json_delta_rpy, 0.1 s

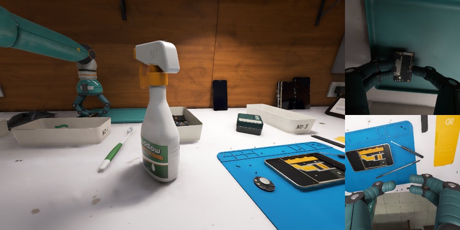R 382 -358 863, 0 -3 -100, 12 -99 3, 24, tips 0 -21 129, 12 20 131, -12 20 131. L 682 360 767, 0 3 -100, 16 -99 -3, 32, tips 0 26 129, 12 -23 130, -12 -24 130. Base. Head 3 17. Camera 185 5 927, 95 5 -30, 5 -100 0

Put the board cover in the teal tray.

{"left": {"grip": 0.23}}
